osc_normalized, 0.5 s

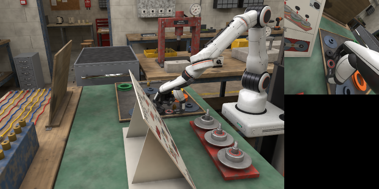R 597 149 14, -1 0 -100, 82 -58 0, 26, tips 23 33 155, 23 99 157, 9 62 105, -14 57 93, -30 56 84. Base. Camera 854 1090 501, -12 -92 -37, -99 14 -3

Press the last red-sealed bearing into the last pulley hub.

[-0.001, 0.002, -0.019, 0.000, 0.000, 0.000, 0.75, 0.005, 0.043, 0.003, 0.003, -0.032, -0.004, 0.000, 0.000, 0.000, 0.000, 0.000, 0.000, -0.006, -0.001, 0.000, 0.000, 0.000, 0.000]
